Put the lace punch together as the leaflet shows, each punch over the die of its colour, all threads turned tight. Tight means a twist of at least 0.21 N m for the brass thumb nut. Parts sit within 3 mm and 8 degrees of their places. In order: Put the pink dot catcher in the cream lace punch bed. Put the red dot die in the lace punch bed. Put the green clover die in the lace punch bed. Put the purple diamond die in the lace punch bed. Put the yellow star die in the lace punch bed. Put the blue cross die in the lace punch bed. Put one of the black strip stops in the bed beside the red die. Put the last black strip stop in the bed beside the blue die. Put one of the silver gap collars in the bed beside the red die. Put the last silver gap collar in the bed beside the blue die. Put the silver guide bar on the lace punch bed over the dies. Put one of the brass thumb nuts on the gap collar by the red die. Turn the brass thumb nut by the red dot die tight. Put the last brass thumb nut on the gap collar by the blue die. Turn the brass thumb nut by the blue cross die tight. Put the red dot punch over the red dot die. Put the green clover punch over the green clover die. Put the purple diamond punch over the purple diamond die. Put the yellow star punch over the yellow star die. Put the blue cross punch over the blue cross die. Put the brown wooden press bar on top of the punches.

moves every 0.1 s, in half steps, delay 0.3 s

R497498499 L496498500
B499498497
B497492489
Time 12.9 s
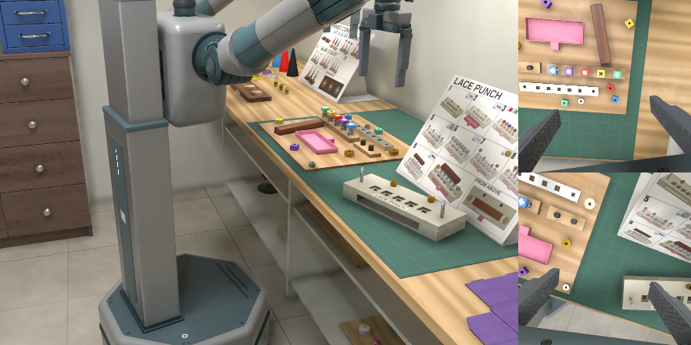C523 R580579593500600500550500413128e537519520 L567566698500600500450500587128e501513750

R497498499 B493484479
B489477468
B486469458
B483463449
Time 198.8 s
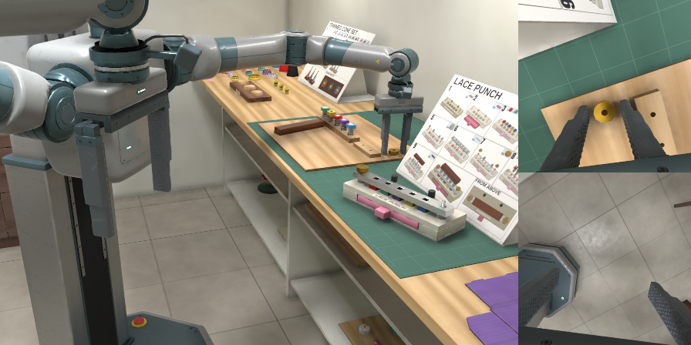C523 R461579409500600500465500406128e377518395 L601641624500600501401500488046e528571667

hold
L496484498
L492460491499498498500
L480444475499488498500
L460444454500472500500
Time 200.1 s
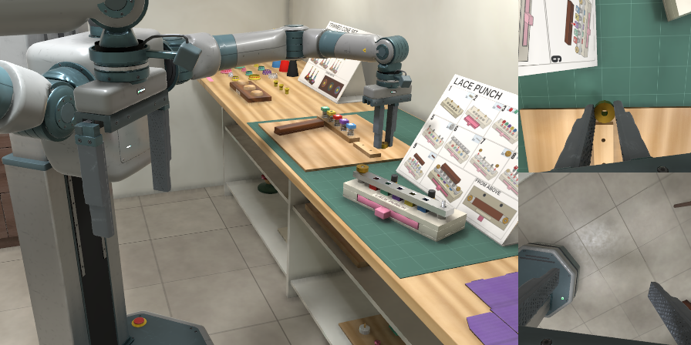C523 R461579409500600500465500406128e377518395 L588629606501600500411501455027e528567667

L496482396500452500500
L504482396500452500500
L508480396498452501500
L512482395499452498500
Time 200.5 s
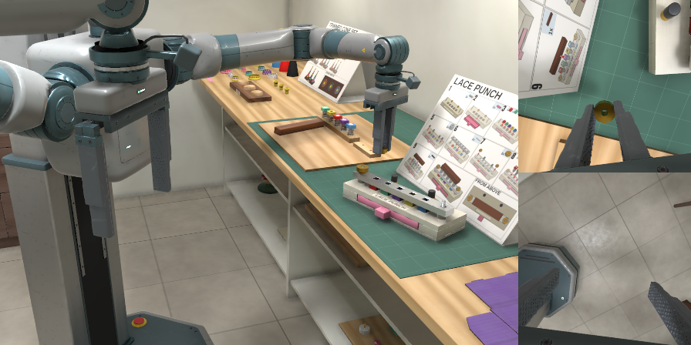C523 R461579409500600500465500406128e377518395 L584627588500600500427501431027e535565657

L515482396499454498500
L516482398499454498500
L519482398499452498500
L522482399499452498500
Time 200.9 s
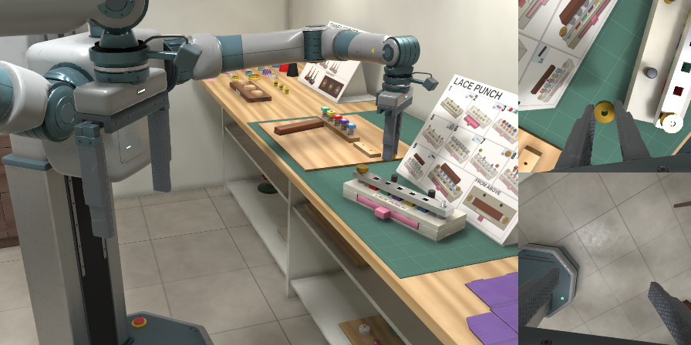C523 R461579409500600500465500406128e377518395 L585624570500600500450500413027e543564643

L524482398499452498500
L524482398499454498500
L524482398499454498500
L522482399499452498500
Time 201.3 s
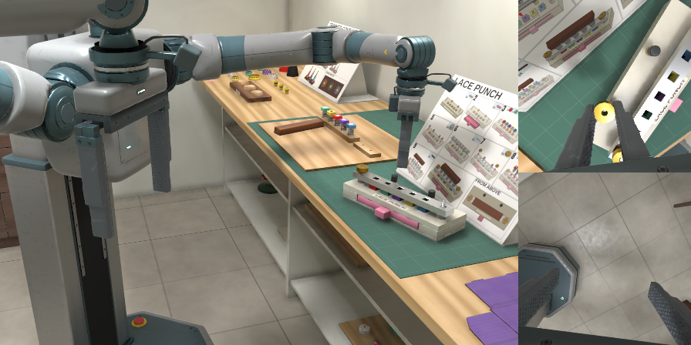C523 R461579409500600500465500406128e377518395 L589621552500600500477500403027e548562626

L523482401499452498500
L523484401499452498500
L524490402499454498500
L523500405499456498500
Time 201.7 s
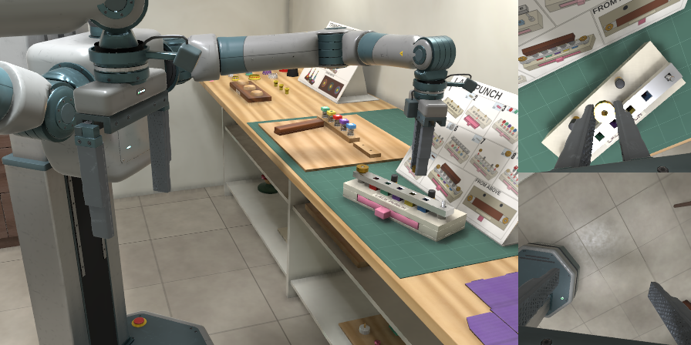C523 R461579409500600500465500406128e377518395 L593618534500600500506500400027e551560607

L518512423501462497500
L511524450501474497500
L506524475499486498500
hold
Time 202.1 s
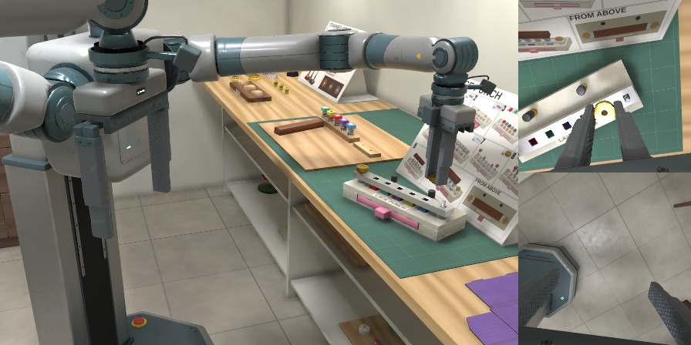C523 R461580409500600500465500406128e377518395 L598617516499600500534500406027e551559586

hold
hold
hold
hold
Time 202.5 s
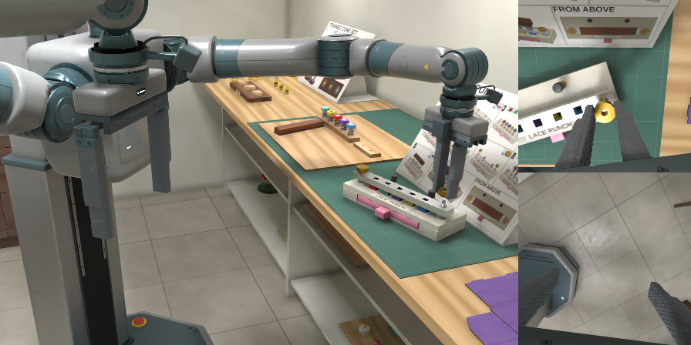C523 R461579409500600500465500406128e377518395 L600621509500600500545500411027e549560578

hold
L499500506
hold
hold
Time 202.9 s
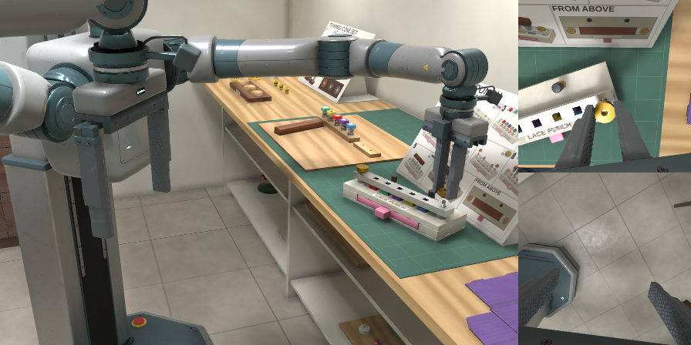C523 R461579409500600500465500406128e377518395 L599621509500600500545500411027e549560578

hold
L499500503
L499502503502498499500
L499510503
L499516503
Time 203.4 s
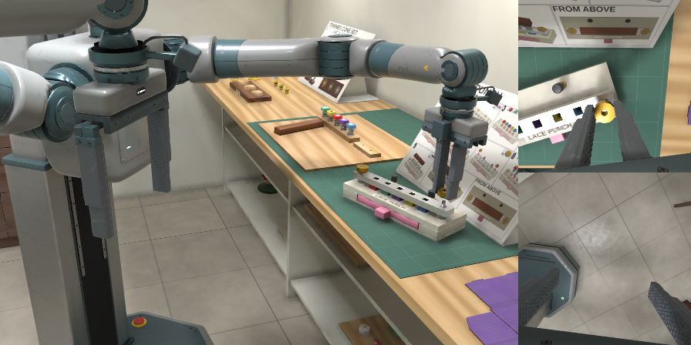C523 R461579409500600500465500406128e377518395 L600621509500600500545500411027e549560578

L499520503
L499520503
L499514503
hold
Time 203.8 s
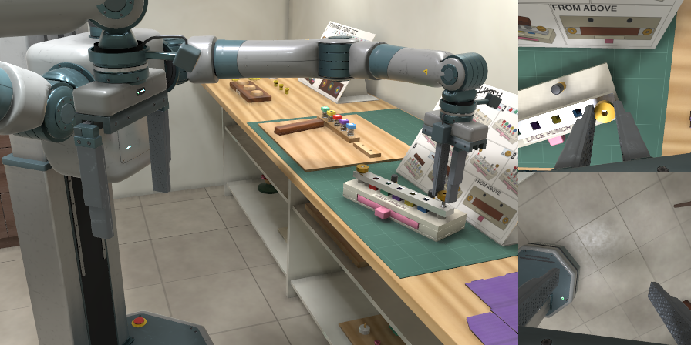C523 R461579409500600500465500406128e377518395 L600623509500600501545501411027e549561578

hold
L499500503500544500500
L499500503500590500500
L499500503500622500500
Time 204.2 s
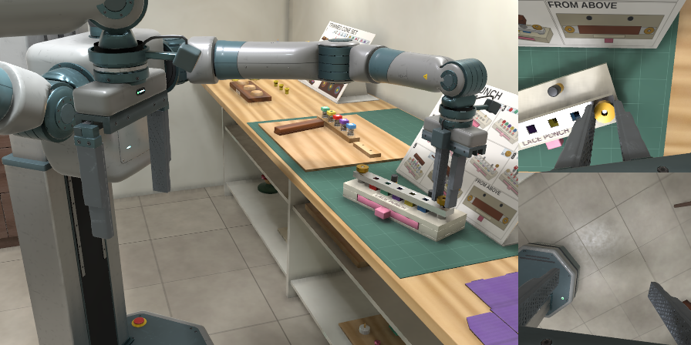C523 R461579409500600500465500406128e377518395 L600626509500600501545500411027e550563578

L499500503500630500500
L499500503500632500500
L499500503501634502500
L499500503501634502500
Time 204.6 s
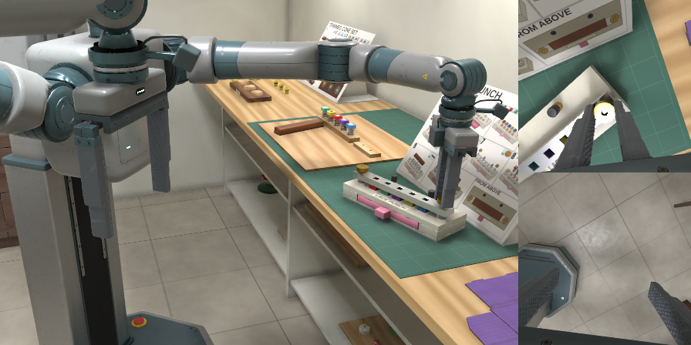C523 R461579409500600500465500406128e377518395 L600626509500600501496501400027e550563578

L499500503501632502500
L499500503500632500500
L499500503500632500500
L498500501500634500500
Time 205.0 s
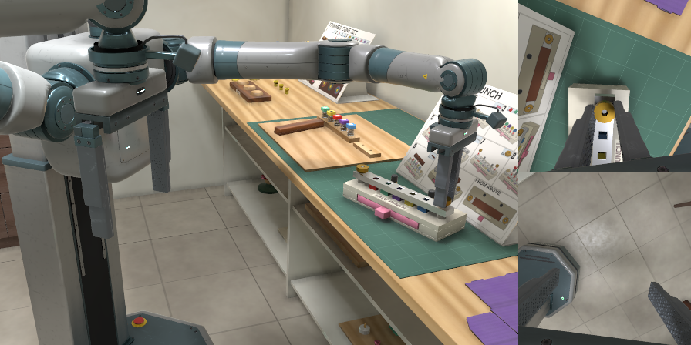C523 R461579409500600500465500406128e377518395 L600626509500600501425501434027e550563578

L498500501500634500500
L498500501501634502500
L497500502501632502500
L497500502501632502500
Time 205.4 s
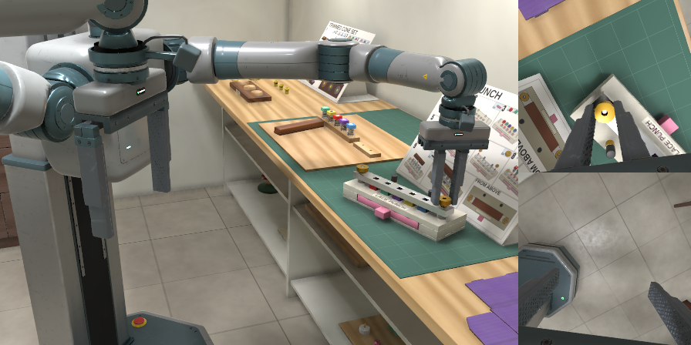C523 R461579409500600500465500406128e377518395 L600626509500600500400500507027e550563578

L497500502501632502500
L497500502501634502500
L497500502501634502500
L497500502501634502500
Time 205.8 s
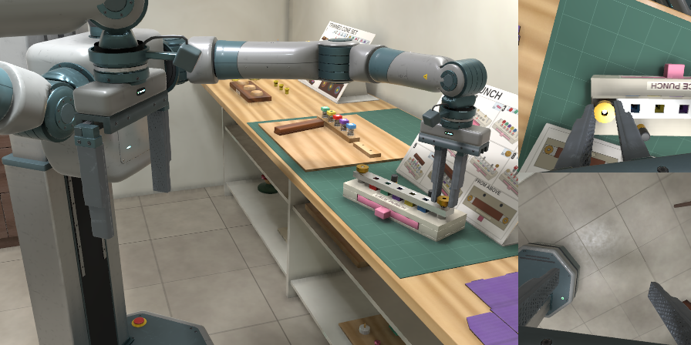C523 R461579409500600500465500406128e377518395 L600626509501600500436500577027e550563578

L497500502501632502500
L497500502501632502500
L495500503501626502500
L496500505501588502500
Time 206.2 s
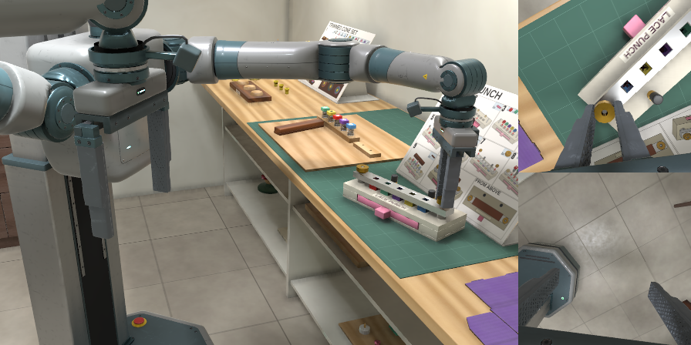C523 R461579409500600500465500406128e377518395 L600626509501600500511500599027e550563578

L496500505501546502500
hold
hold
hold
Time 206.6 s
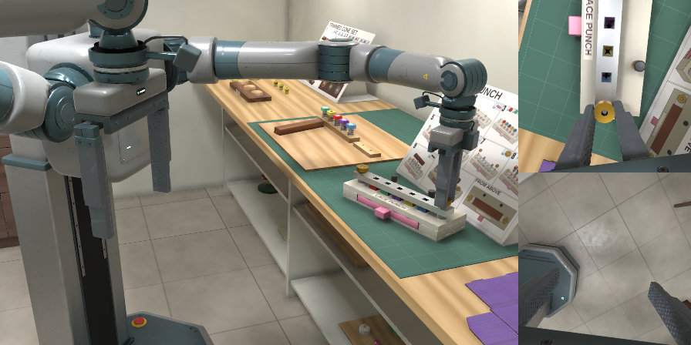C523 R461580409500600500465500406128e377518395 L600626509500600500570500572027e550563578

L498498504500500500500
hold
hold
hold
L498498504500500500500
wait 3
L498498504500498500512
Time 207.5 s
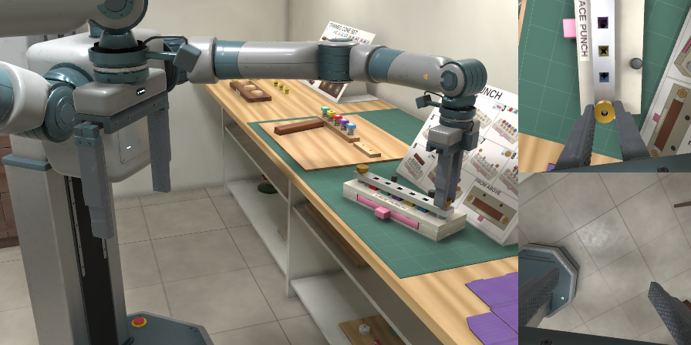C523 R461579409500600500465500406128e377518395 L600626509500600500573500569027e550563578

hold
hold
L499498503500472500500
L498500504502428499500
L498500504502392499500
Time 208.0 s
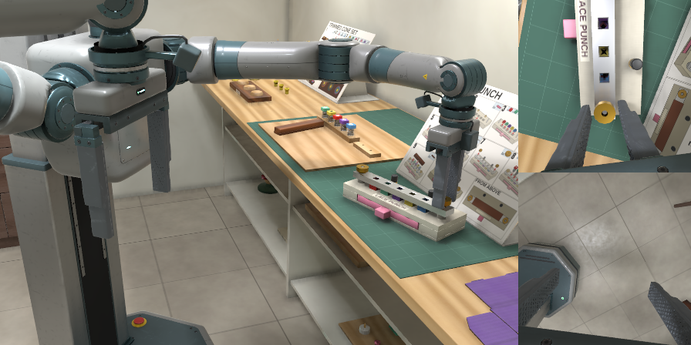C523 R461579409500600500465500406128e377518395 L600626509500600500572500569039e550563578

L498498504500376500500
L499496503500372500500
L499496503500370500500
L497498502500370500500
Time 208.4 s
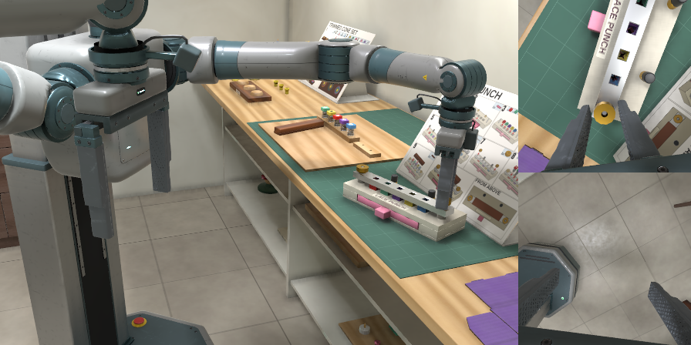C523 R461579409500600500465500406128e377518395 L600626509501600501537499593039e550563578

L497498502499370498500
L497498502499370498500
L499496503499370498500
L499496503499370498500
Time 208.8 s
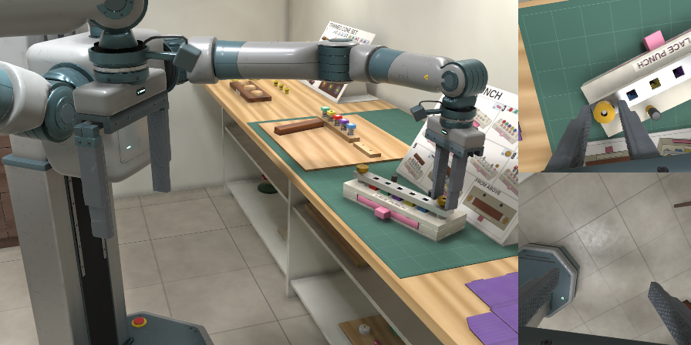C523 R461579409500600500465500406128e377518395 L600626509500600501461499592039e549563577

L499496503499370498500
L498498501499370498500
L498498504500370500500
L498498504500370500500
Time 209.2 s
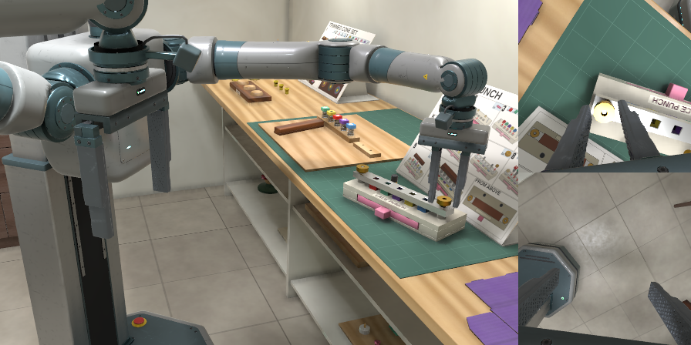C523 R461579409500600500465500406128e377518395 L600626509500600501407500537039e550563578

L498498504499370498500
L498498501499370498500
L498496501499370498500
L499496503499370498500
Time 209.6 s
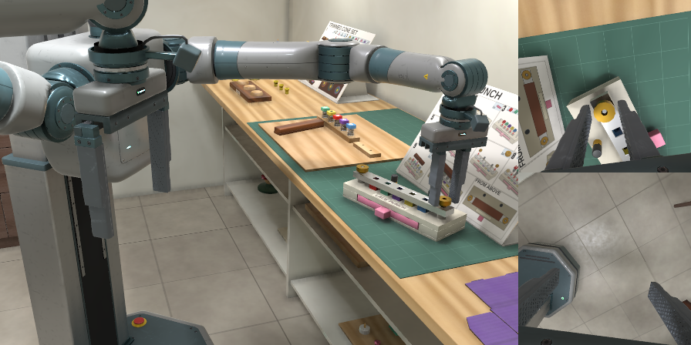C523 R461579409500600500465500406128e377518395 L600626509500600501408500460039e549563577

L499496503499370498500
L499498503500370500500
L498498504500370500500
L497498502500370500500
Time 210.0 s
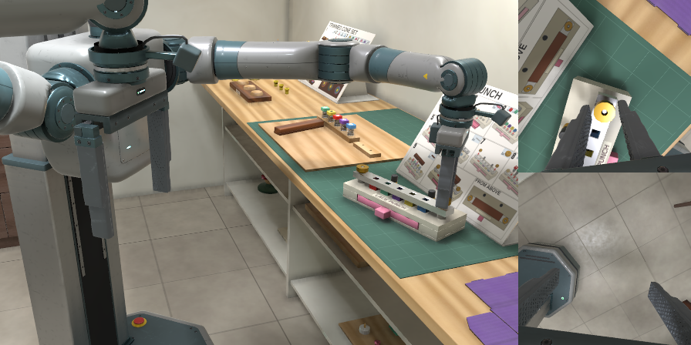C523 R461579409500600500465500406128e377518395 L600625509500600501463501407039e550563578

L497498502499370498500
L499496503499370498500
L499498503500370500500
L499498503500370500500
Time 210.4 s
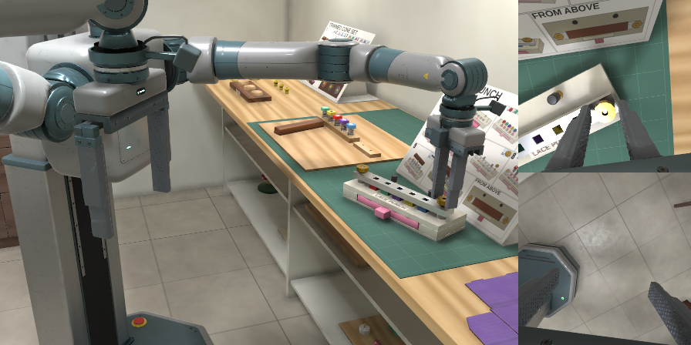C523 R461579409500600500465500406128e377518395 L600625509500600501540501408039e550563578

L497498502500372500500
L498498504500398500500
L498496504500440500500
hold
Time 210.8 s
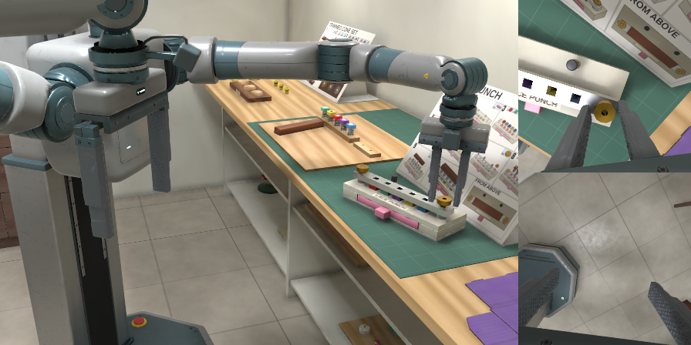C523 R461579409500600500465500406128e377518395 L600625509500600501593500463039e550563578

hold
hold
L498498501500500500461
hold
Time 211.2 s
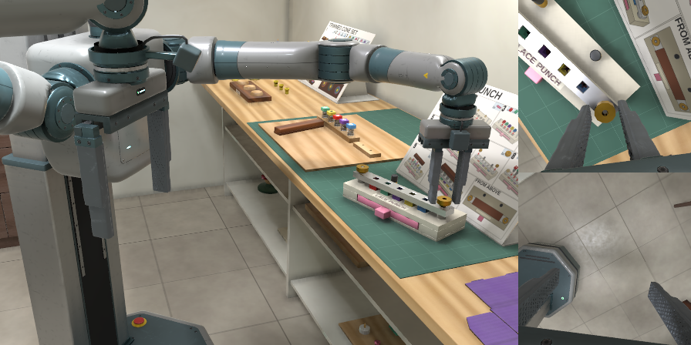C523 R461579409500600500465500406128e377518395 L600625509500600501600500498039e550563578

hold
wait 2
L497498502500528500500
L497498502500570500500
L497500502500606500500
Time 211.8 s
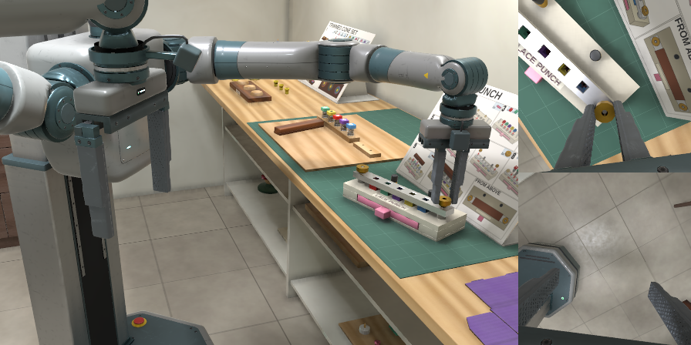C523 R461579409500600500465500406128e377518395 L600625509500600501600500499027e549563577

L497500502500624500500
L497500502500630500500
L497500502500632500500
L497500502501632502500
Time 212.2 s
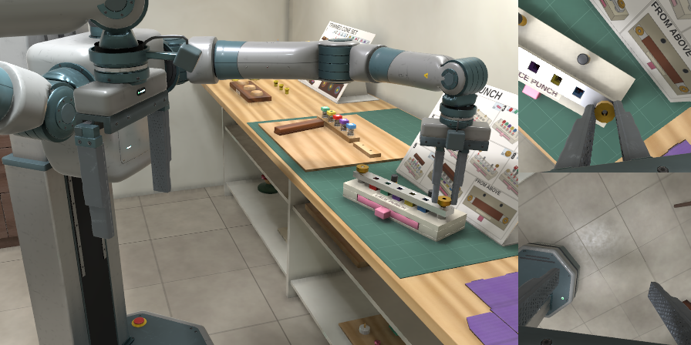C523 R461579409500600500465500406128e377518395 L600625509500600501594500467027e549563578

L497500502501632502500
L497500502501632502500
L497500502501632502500
L497500502501630502500
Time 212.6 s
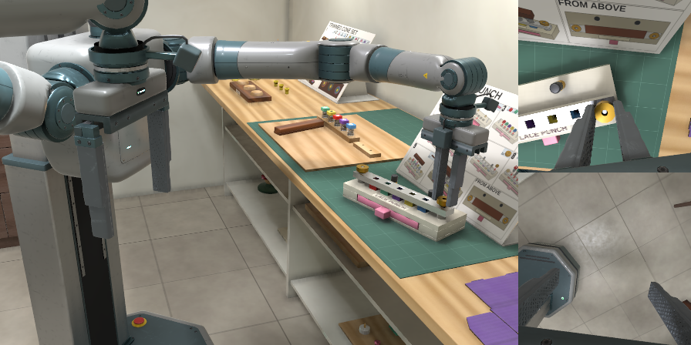C523 R461579409500600500465500406128e377518395 L600625509501600501544500410027e550563578

L496500505501630502500
L496500505501630502500
L496500505501630502500
L496500505501630502500
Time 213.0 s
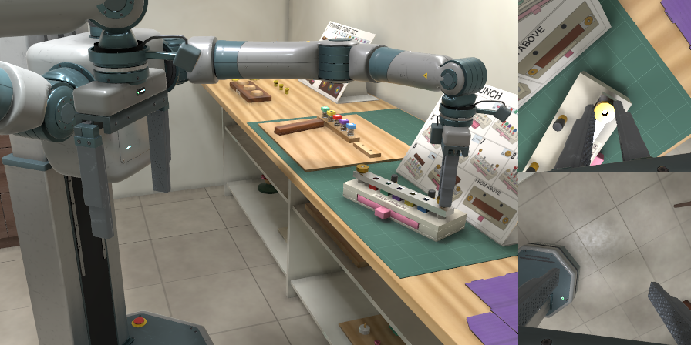C523 R461579409500600500465500406128e377518395 L600625509501600500467501406027e550563578

L496500505501630502500
L498500504501630502500
L498500504501630502500
L498500504503630501500
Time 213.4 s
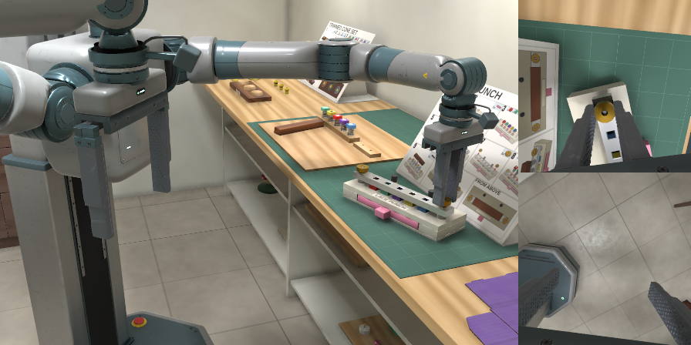C523 R461580409500600500465500406128e377518395 L600625509501600500410501457027e550563578

L498500504501630502500
L498500504501630502500
L499500506501630502500
L499500506500630500500
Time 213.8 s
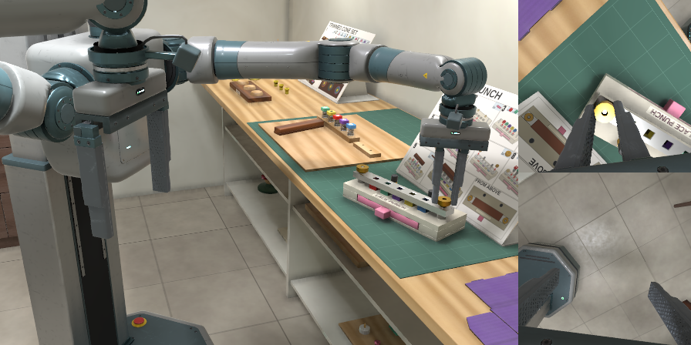C523 R461579409500600500465500406128e377518395 L600625509500600500406500533027e550563578

L499500506501630502500
L498500504501630502500
L499500503502630499500
L499500503500630500500
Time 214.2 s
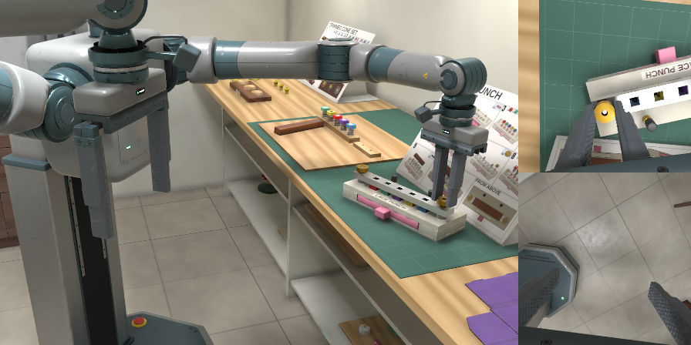C523 R461579409500600500465500406128e377518395 L600625509500600500457500590027e550563578

L499500503500628500500
L499500503502602499500
L499500503502560499500
hold
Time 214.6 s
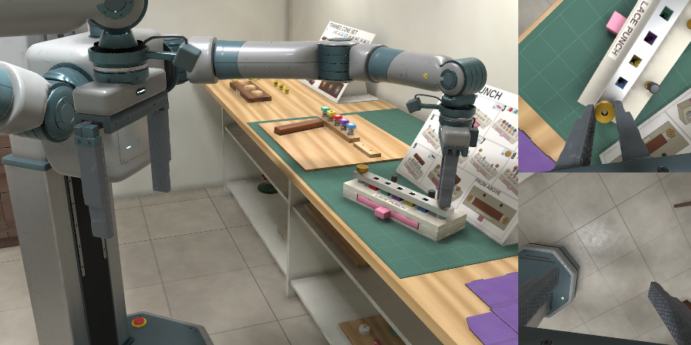C523 R461579409500600500465500406128e377518395 L600625509500600500533500594027e550563578

L499500503500506500500
hold
hold
L499500503500500500512
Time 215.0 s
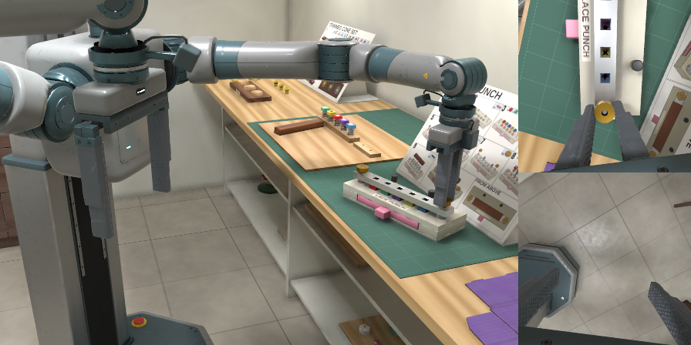C523 R461579409500600500465500406128e377518395 L600625509500600500571500570027e550563578

hold
hold
L497496502500472500500
L497496502500430500500
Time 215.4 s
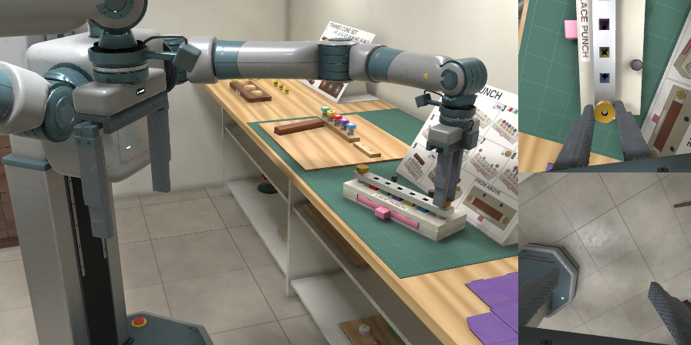C523 R461579409500600500465500406128e377518395 L600625509500600500572500570039e550563578

L497496502500394500500
L499498503499376498500
L499498503501370497500
L499498503500370500500
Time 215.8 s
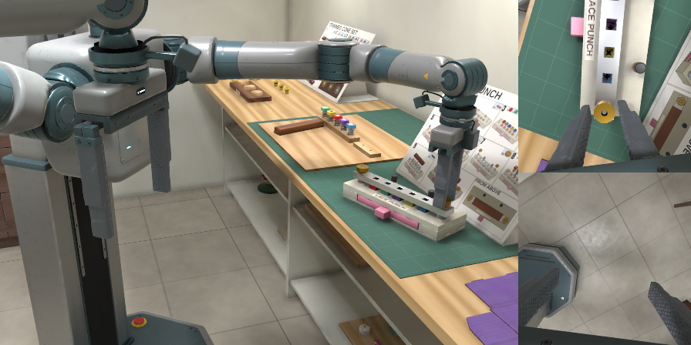C523 R461579409500600500465500406128e377518395 L600625509500600500560500580039e550563578

L497498502500370500500
L497498502500370500500
L497498502499370498500
L499498503499370498500
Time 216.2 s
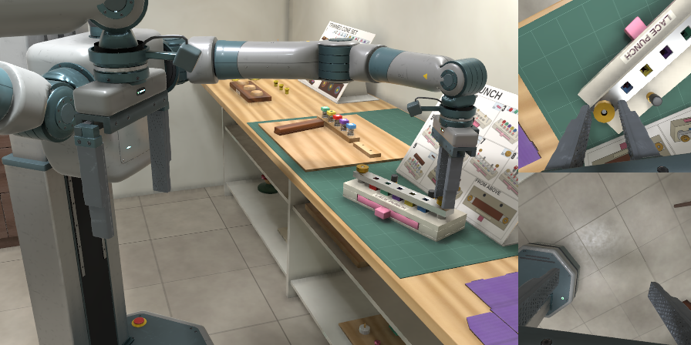C523 R461579409500600500465500406128e377518395 L600625509500600501488499599039e550563578

L499498503499370498500
L499498503500370500500
L499498503500370500500
L499498503499370498500
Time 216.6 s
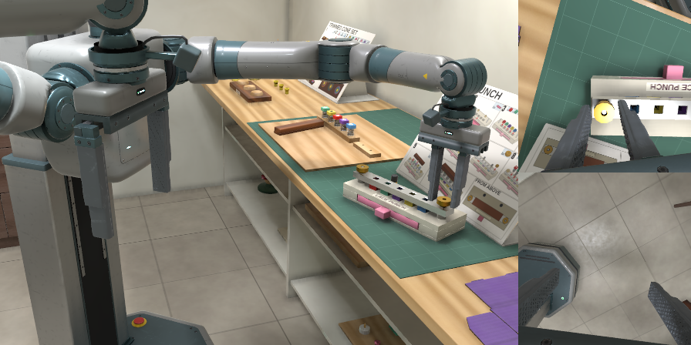C523 R461579409500600500465500406128e377518395 L600625509500600501422500562039e550563578

L498498504499370498500
L498498504499370498500
L498498504499370498500
L498498501500370500500
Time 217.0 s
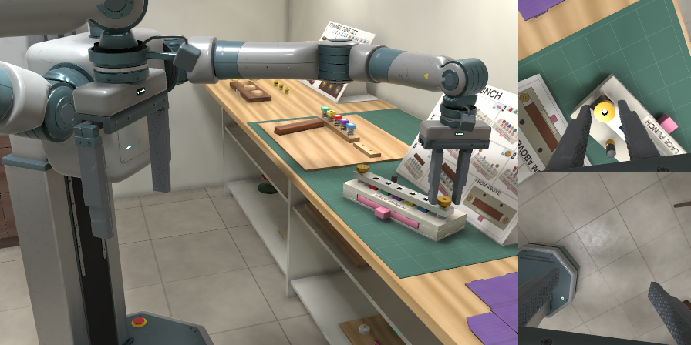C523 R461579409500600500465500406128e377518395 L600625509500600501401500488039e549563577

L498498501500370500500
L498498501500370500500
L498498504499370498500
L498498504499370498500
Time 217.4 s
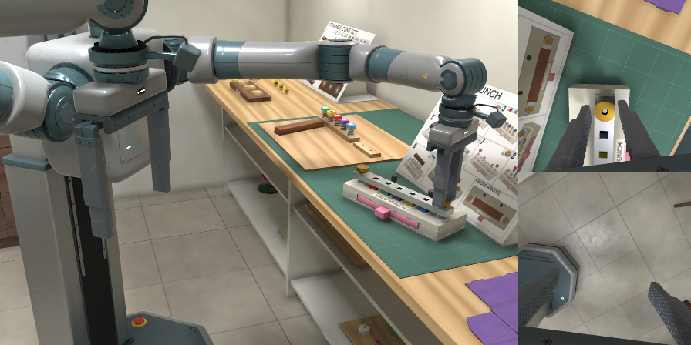C523 R461579409500600500465500406128e377518395 L600625509500600501438501421039e550563578

L498498504499370498500
L499498503500372500500
L499498503500372500500
L498498501500370500500
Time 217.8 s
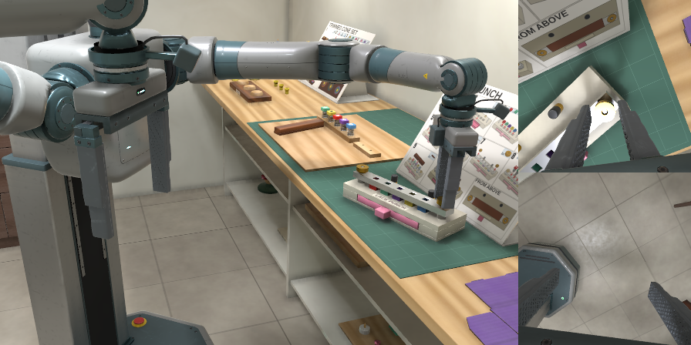C523 R461579409500600500465500406128e377518395 L600625509500600500512500401039e550563578

L497500502500370500500
L498498504500370500500
L498498504500398500500
L499498503500440500500
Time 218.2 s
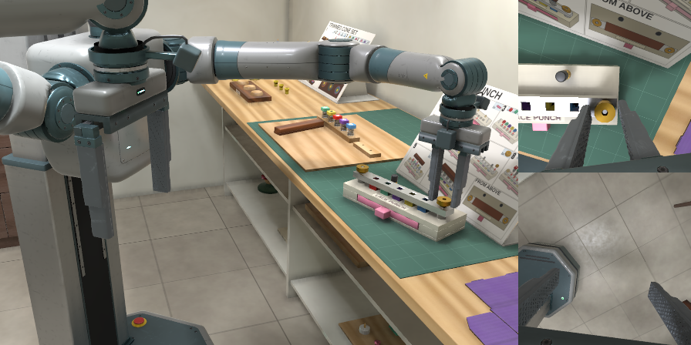C523 R461579409500600500465500406128e377518395 L600625509500600500578500438039e550563578

L499498503500476500500
hold
hold
L497498502500500500461
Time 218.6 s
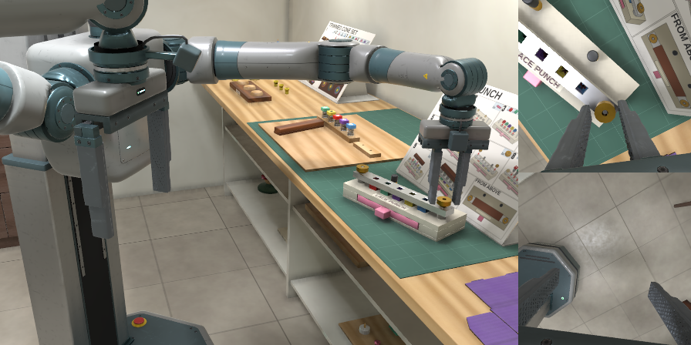C523 R461579409500600500465500406128e377518395 L600625509500600500600500496039e550563578

hold
hold
hold
hold
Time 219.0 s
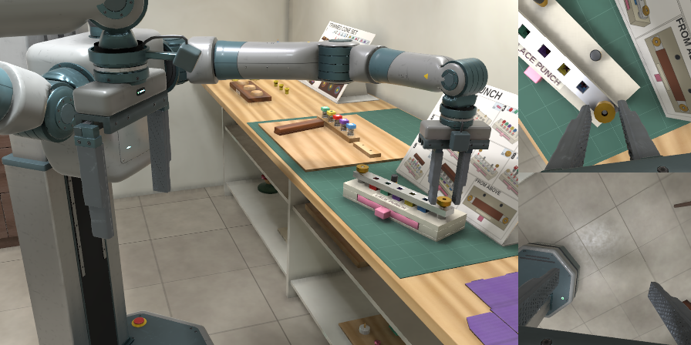C523 R461579409500600500465500406128e377518395 L600625509500600501600500499037e550563578

L497498502500528500500
L497498502500570500500
L497498502500608500500
L497498502500624500500
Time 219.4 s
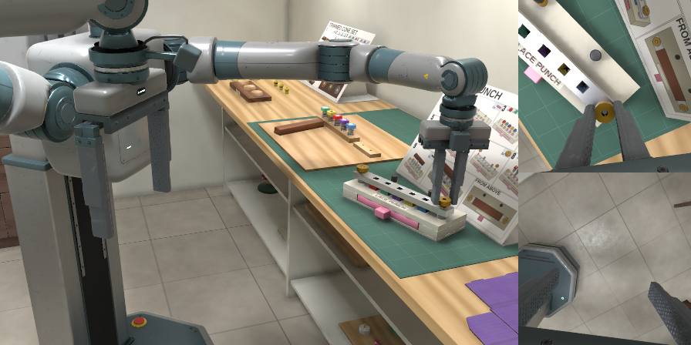C523 R461579409500600500465500406128e377518395 L600625509500600501600500499027e550563578

L497498502500630500500
L497498502500632500500
L497498502500632500500
L497498502501632502500
